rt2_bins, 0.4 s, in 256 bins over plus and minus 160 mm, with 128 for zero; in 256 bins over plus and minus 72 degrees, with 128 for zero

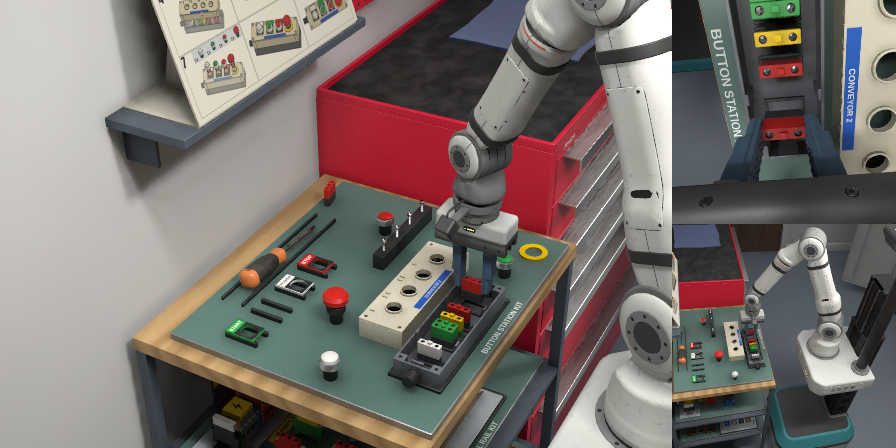R 391 -154 872, 1 -1 -100, 100 1 1, 33. Base. Camera -116 1024 1799, 45 -71 -54, -85 -52 -3

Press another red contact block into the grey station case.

0 127 129 124 128 128 127 255 128 128 128
